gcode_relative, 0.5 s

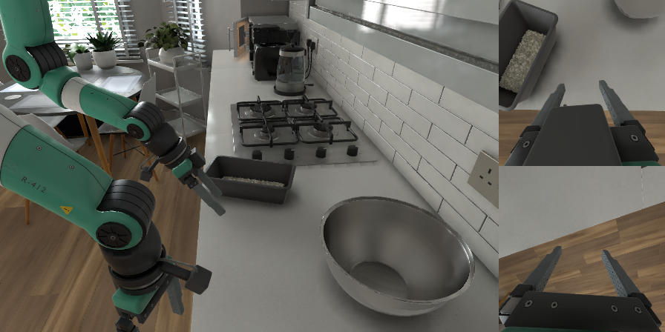R 336 -16 981, 1 2 -100, 9 -100 -2, 80. L 265 285 1003, 49 24 -84, 57 -82 10, 68. Base. Camera 579 -203 1454, -36 77 -53, 91 42 -1

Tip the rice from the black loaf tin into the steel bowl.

T2 G91 G1 X-36.6 Y42.8 Z8.4 A-2.6 B-2.8 C19.6 S57.0
